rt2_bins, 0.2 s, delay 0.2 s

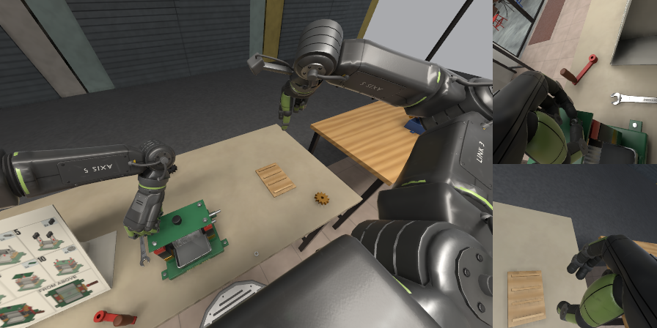R 414 -335 1155, 1 1 -100, 82 -57 0, 38, tips 15 21 124, 23 74 125, 6 73 125, -10 40 66, -21 39 59. L 385 109 958, 0 1 -100, 62 -78 0, 2, tips 18 -34 106, 19 -58 108, 7 -44 65, -10 -42 57, -22 -42 52. Base. Head -28 47. Camera 94 -39 1422, 60 -32 -73, -47 -88 0

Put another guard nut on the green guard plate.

0 128 128 128 128 128 128 154 128 128 128 128 128 128 128 128 128 128 128 128 128 128 128 128 129 128 128 128 48 255 128 128 128 128 128 128 128 128 128 128 128 128 128 128 128 128 128 128 128 128
